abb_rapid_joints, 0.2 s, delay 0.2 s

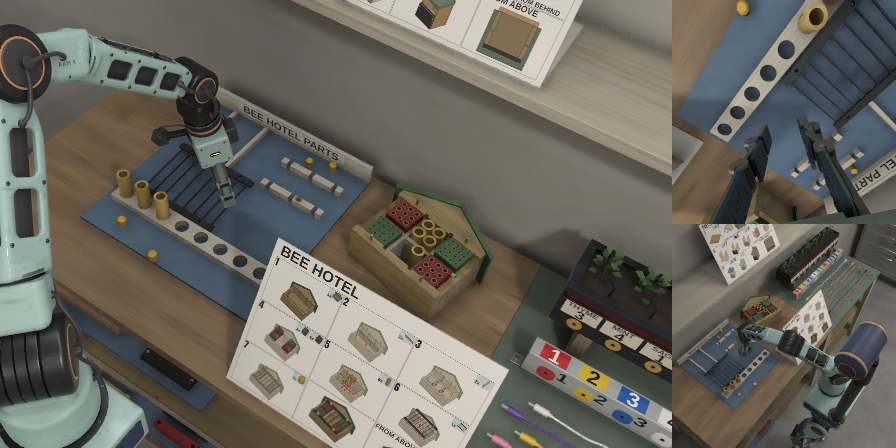R joints -47 41 -43 101 29 43 28, 548 102 147, 13 -10 -99, 58 82 -1, 38. Torso joints 449. Base. Camera -168 -488 1201, 57 27 -78, 53 -84 9
MoveAbsJ [-46.9,41.1,-43.1,101.5,28.8,43.2,27.7], vmax, fine, tool0;
g_MoveTo 38.1;
Set_torso [448.6];
Set_base [0.0,0.0,0.0];

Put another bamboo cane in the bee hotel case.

MoveAbsJ [-55.8,40.9,-40.6,101.5,27.4,43.8,33.7], vmax, fine, tool0;
Set_base [0.0,-0.2,0.0];
